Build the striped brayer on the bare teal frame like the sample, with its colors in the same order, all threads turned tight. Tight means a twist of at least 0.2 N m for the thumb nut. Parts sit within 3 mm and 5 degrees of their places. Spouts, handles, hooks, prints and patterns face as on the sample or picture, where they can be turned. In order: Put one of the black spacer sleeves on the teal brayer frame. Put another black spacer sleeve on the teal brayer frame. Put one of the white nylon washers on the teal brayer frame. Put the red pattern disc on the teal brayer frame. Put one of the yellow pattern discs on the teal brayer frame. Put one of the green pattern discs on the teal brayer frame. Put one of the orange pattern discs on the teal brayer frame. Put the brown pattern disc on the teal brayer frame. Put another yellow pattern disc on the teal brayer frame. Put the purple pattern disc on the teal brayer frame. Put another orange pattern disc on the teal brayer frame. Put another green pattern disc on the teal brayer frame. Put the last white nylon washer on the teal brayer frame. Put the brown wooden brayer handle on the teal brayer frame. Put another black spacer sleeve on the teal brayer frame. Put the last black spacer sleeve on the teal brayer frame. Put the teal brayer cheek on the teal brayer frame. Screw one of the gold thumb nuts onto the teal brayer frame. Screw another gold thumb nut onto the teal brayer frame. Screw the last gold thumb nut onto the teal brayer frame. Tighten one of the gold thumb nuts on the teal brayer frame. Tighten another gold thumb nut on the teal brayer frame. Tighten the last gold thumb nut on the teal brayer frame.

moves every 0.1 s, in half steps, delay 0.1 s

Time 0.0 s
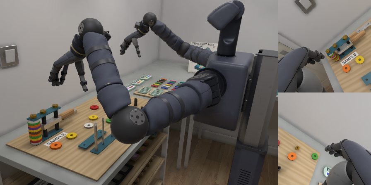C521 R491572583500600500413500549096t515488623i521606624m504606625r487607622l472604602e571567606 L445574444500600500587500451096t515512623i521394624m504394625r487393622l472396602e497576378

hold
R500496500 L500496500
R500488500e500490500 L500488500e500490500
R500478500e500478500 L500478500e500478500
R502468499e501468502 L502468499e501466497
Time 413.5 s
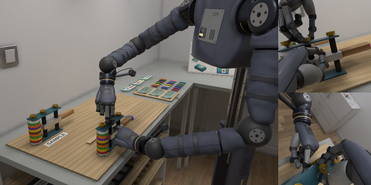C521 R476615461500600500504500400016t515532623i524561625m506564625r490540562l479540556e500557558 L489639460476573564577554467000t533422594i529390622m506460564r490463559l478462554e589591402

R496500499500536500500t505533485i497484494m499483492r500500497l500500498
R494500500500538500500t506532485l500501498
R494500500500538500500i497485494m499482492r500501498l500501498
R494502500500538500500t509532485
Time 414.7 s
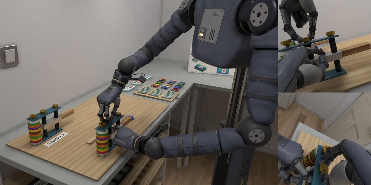C521 R476615460500600499434499425014t508533623i524559624m506565625r490542556l478542551e511569557 L489639460477573564577554467000t533422594i529390621m506460564r490463559l478462554e589591402

hold
hold
R496502501500500500500t517532485
hold
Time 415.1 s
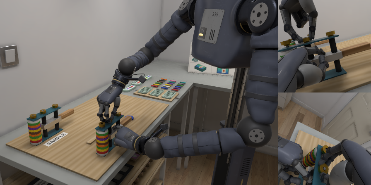C521 R476615460500600499433500426014t508533623i524559624m506565625r490543556l478542551e511569557 L489639460477573564577554467000t533422594i529390621m506460564r490463559l478462554e589591402

hold
Li494526506
Rt515530488i497487495m499482492
Rt508514496i499494498m500492497
Rt500499500i500501500m501500500
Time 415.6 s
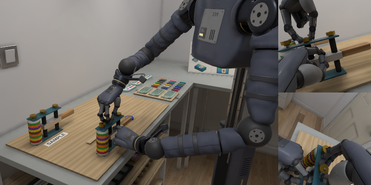C521 R477615460500600499434499425015t510533623i524559624m505565625r490543556l478542551e512569557 L489639460477573564577554467000t533422594i529390621m506460564r490463559l478462554e589591402

Rt500498500i500502500m501502500
Rt500497500i499503500m500503500
R496502501t500497500i499503500m500503500
Rt502494500i499506500m500504500r500498502l500499501
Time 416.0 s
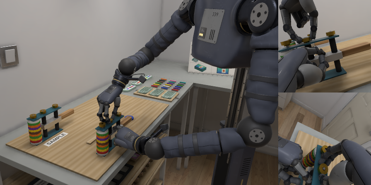C521 R476614460500600499433499426021t509529623i524563625m506568625r490543556l478542551e512569557 L489639460477573564577554467000t533422594i529390621m506460564r490463559l478462554e589591402

Rt504495501i499506500m500501500r500498506l501498505
Rt504497501i500505500m500499500r500500505l500499504
Rt503499501i500502500r500500503l500499503
Rt502500500r500500502l500500502
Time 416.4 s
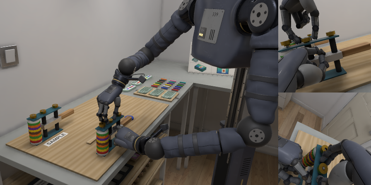C521 R476615460500600499433500426030t513524624i524570625m506569625r490541561l478540555e512569557 L489639460476573564577554467000t533422594i529390621m506460564r490463559l478462554e589591402

Rr500500502
Rr500500502l501500502 Li494526505
Rr500500502
Rr500500502l500500502
Rr500500502
hold
Rr500499501
R497500499502502499500l501499501 Li493526504
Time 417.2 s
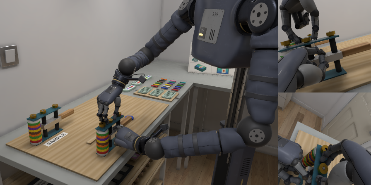C521 R476615460500600499433500426030t514524624i524570625m506569625r490541565l478540559e512569557 L489639460476573564577554467000t533422594i529390621m506460564r490463559l478462554e589591402

hold
R497500499
hold
hold
R496496501500484500500t501500500i500501500 L505526496i494526505
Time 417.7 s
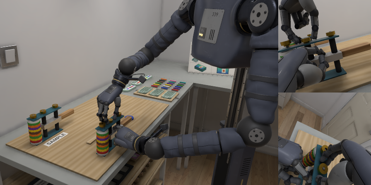C521 R476614460500600500432500426030t514524624i524570625m506569625r490540566l479539560e511569557 L489639460476573564577554467000t533422594i528391621m506460564r490463559l478462554e589591402

R494494502500464500500t501505499i500499500m500498499r500500499l500500499
R494498502500440500500t500501500m501500500r500501500l500501500
R496500501500420500500t500505499m500498499r500500499l500500499 Li494526505
R496500499498438501500t501510498i499496499m500495499r500500497l500500498
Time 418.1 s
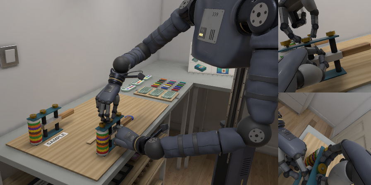C521 R476614461500600501459500409027t515526624i524569625m506568625r490540566l479539559e507564559 L489639460476573564577554467000t533422594i529391621m506460564r490463559l478462554e589591402

Rt500498501i500500501m500501501r500500501l500500501
Ri500501501l500500501
Rt500493502r500500502
Rt500501500i500497500m500497500 Li493525506
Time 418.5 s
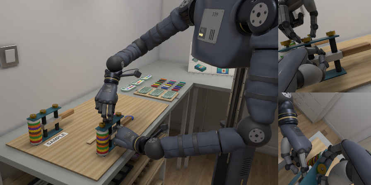C521 R476613461499600500478499402027t515526624i523569626m506568625r490540566l478539559e503559560 L489639460476573564577554467000t533422594i529390621m506460564r490463559l478462554e589591402

R496504499t500506500i500494500m500495500
R497508499m500495500
Rt500505500i500494500m500495500
Rt500500499i500494500m500500499
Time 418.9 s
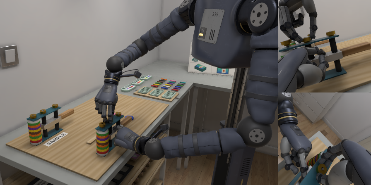C521 R476614460499600499478499402020t515529625i524563626m506564626r490540566l478539559e503559560 L489639460476573564577554467000t533422594i529390621m506460564r490463559l478462554e589591402

Rt500504499i500497499m500497499
Rt502519494i499492497m499490496r500500498l501500499 Li493525505
Rt503529489i498487494m499486494r500500497l501500497
R496502501502502499500i498488495r500500497
